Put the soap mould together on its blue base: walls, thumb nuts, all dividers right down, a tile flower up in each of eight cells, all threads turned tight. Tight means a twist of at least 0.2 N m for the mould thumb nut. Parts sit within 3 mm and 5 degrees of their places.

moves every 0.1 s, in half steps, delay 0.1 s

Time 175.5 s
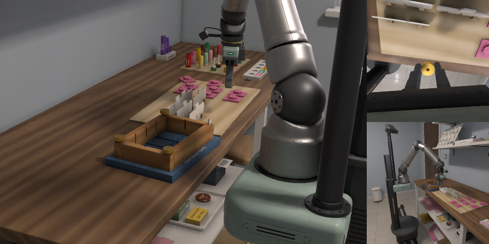C521 R540633671500600501493499600026e549520596

R470500402499400499500
R470500402499400499500
R470500402500400500500
R470498402499402501500
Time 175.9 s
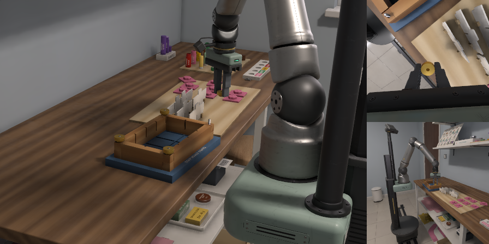C521 R533633649501600501425500566026e554512583

R471500409497408500500
R474502417499416499500
R479506432500432500500
R484510449499448501500
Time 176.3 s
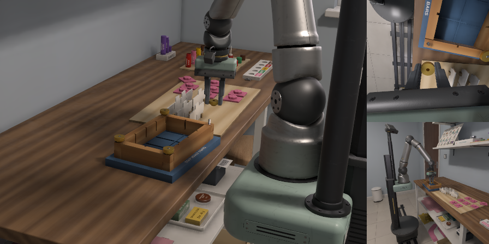C521 R527633629501600501400501504026e556508574

R491520473499472501500
R497526491500492500500
R500518500
hold
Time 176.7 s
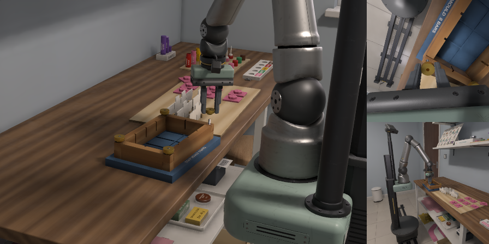C521 R525638624500600500401500485026e556509575

hold
R499506501
R500510500
R500510500
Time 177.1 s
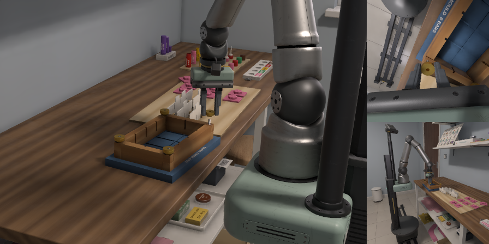C521 R525639624500600501401500486026e555509576

R500510500
R500510500
R500508500
R500508500
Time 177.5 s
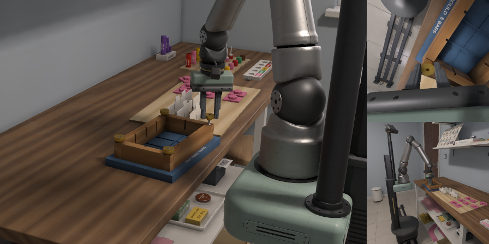C521 R525641624500600501401500486026e554510578

R500510500
R501510501
R501508501
R500504500
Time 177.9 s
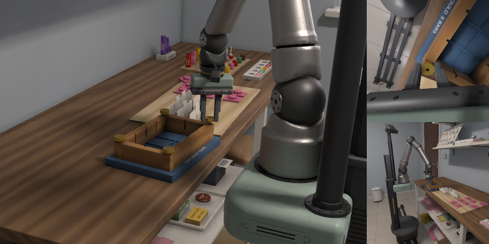C521 R525643624500600500401500486026e554511580

hold
hold
R500504500500522500500
R500504500500548500500
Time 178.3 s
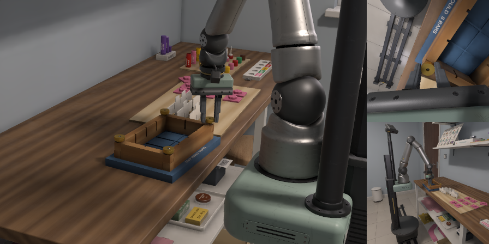C521 R525643624500600500400500498026e553511580

R500504500500578500500
R500504500500602500500
R499504501500612500500
R499504501500614500500
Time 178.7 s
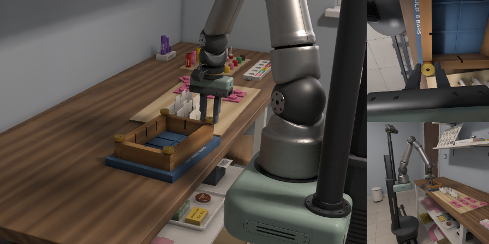C521 R525643624500600500426500567026e550511578

R499504501500614500500
R499504501500614500500
R499504501500614500500
R499504501500614500500
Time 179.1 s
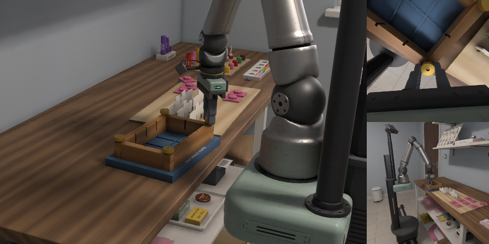C521 R525643624500600500493500600026e545511576

R500504503500614500500e471504489
R501504501501614501500
R501504501500614500500
R501504501500614500500
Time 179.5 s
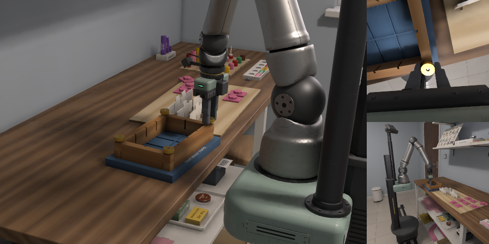C521 R525643624500600500571500570026e540512573

R501504501500614500500
R501504501500614500500
R501504501500614500500
R501504501500614500500
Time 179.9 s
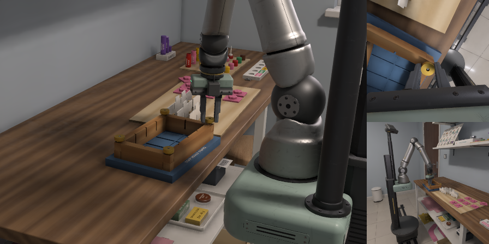C521 R525643624500600500600500491026e534513570

R501504501500614500500e459512483
R501504501500614500500
R500504500501614499500
R500504500501614499500
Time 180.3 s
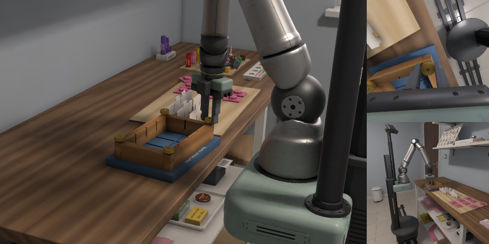C521 R525643624500600500558500418026e526516566

R500504500500614500500
R500504500500614500500
R500504500500614500500
R500504500500614500500
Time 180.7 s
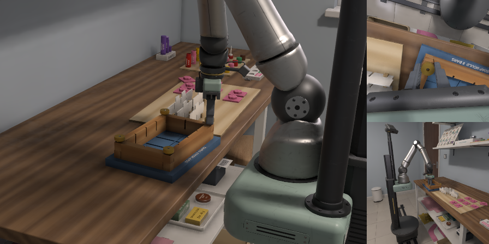C521 R525643624500600500465500406026e517520562

R500504500500614500500
R500504500500614500500
R500504500500614500500
R500504500500610500500
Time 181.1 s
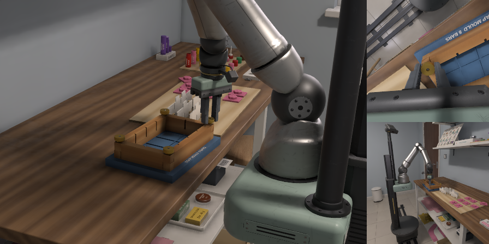C521 R525643624500600500410500456026e506527557

R500504500500588500500e452540485
R500502500500562500500
R500502500500534500500
hold
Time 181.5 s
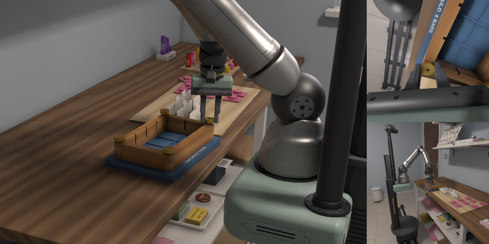C521 R525643624500600500400500504026e499533554

hold
R500504500500500500510
hold
hold
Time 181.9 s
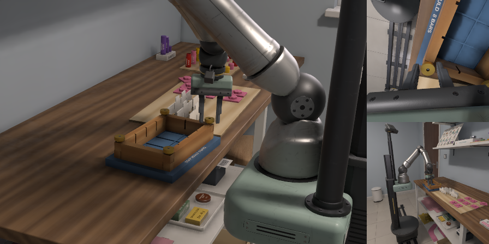C521 R525644624500600500400500504036e499533555

hold
R500498500500496500500
R499498501500478500500
R500498503500456500500
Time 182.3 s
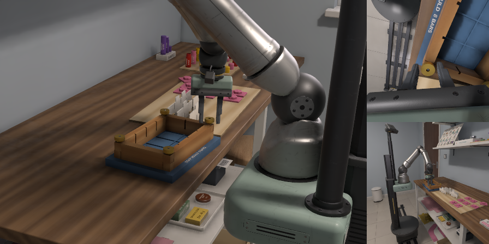C521 R525644624500600500400500497036e500532555

R501498501500426500500
R500500500500402500500
R500500500500394500500
R500500500500392500500
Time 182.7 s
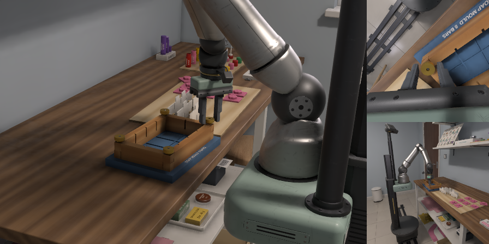C521 R525644624500600500425500434036e508525559

R500498500500392500500
R500498500500392500500
R500500500500392500500
R500500500500392500500
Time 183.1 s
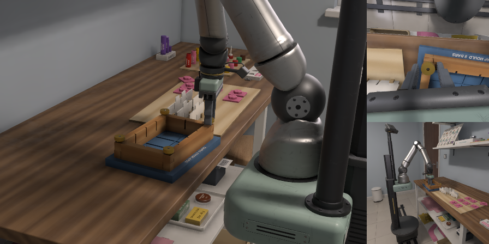C521 R525644624500600500498500400036e519518563

R500500500500392500500
R500500500500392500500
R500500500500392500500
R500500500500392500500
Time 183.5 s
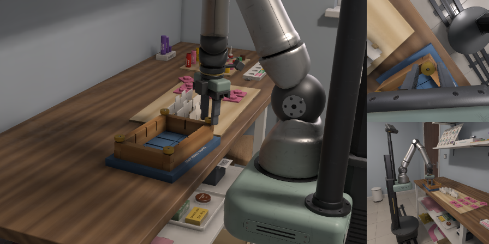C521 R525644624500600500573500432036e529514567

R500500500499392499500
R500500500499392499500
R500500500500392500500
R500500500500392500500
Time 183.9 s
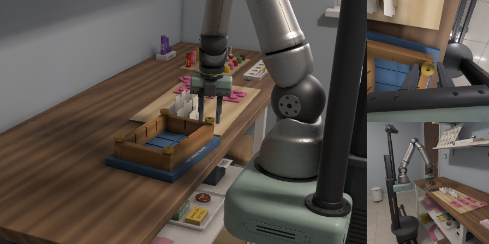C521 R525644624500600500600500509036e535513571

R500500500500392500500
R500500500500392500500
R500500500500392500500
R500500500500392500500e517498509
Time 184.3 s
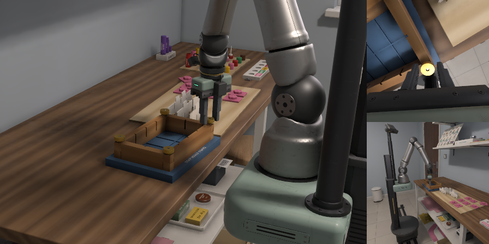C521 R525644624500600500560500580036e541511574

R500500500500392500500
R499500499499396499500
R500500500499416499500
R500500500500442500485
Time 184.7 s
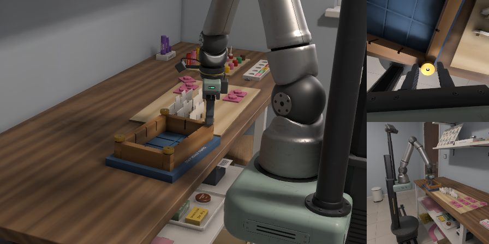C521 R525644624500600500488500599036e545511576

R500500500500470500500
R500500500500490500500
R500500500500500500493
R500500500500504500500
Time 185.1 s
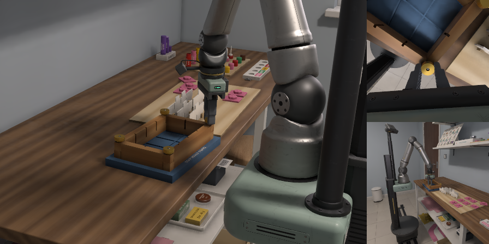C521 R525643624500600500475500597024e546511576

R500500500500522500500
R500500500500546500500
R500500500500576500500
R500500500500598500500
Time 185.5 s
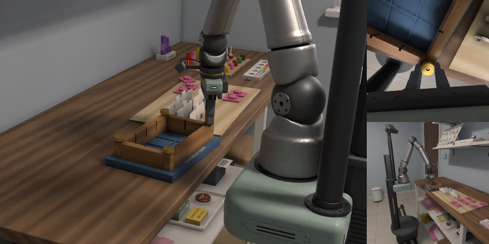C521 R525644624500600500510500600024e544511575

R500500500500606500500
R500500500501608501500
R500500500500610500500
R500500500500610500500
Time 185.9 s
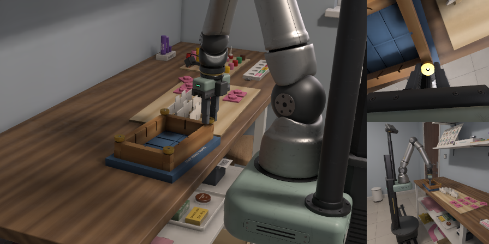C521 R525644624500600500580500560024e539512573

R500500500500608500500
R500500500500608500500e468508484
R500500500500610500500
R500500500500610500500
